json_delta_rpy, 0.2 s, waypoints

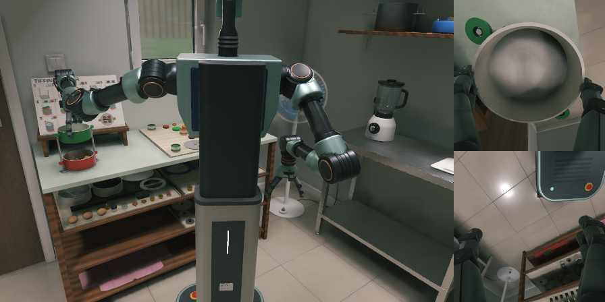R 162 -267 794, 0 0 -100, 0 100 0, 126, tips 0 -75 146, 12 74 147, -12 74 147. L 445 678 994, 0 -2 -100, -100 -10 0, 126, tips 0 76 145, 12 -77 145, -12 -77 145. Base. Camera -978 79 1465, 92 -8 -38, -7 -100 3

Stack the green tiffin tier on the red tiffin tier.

{"right": {"position": {"x": -0.1, "y": -0.2, "z": -0.1}, "rotation": {"roll": 0.0, "pitch": 0.1, "yaw": 0.0}, "index": {"index_x": 0.0, "index_y": -0.1, "index_z": 0.0}, "middle": {"middle_x": 0.0, "middle_y": -0.1, "middle_z": 0.0}}, "left": {"position": {"x": -1.0, "y": 0.0, "z": -4.6}, "rotation": {"roll": 0.0, "pitch": 0.0, "yaw": -0.1}, "grip": 0.96, "thumb": {"thumb_x": 0.0, "thumb_y": -26.5, "thumb_z": 6.8}, "index": {"index_x": 0.0, "index_y": 17.7, "index_z": 6.1}, "middle": {"middle_x": 0.0, "middle_y": 18.8, "middle_z": 5.8}}, "base": {"forward": 0.1, "left": -0.1, "turn_left": 0.0}}
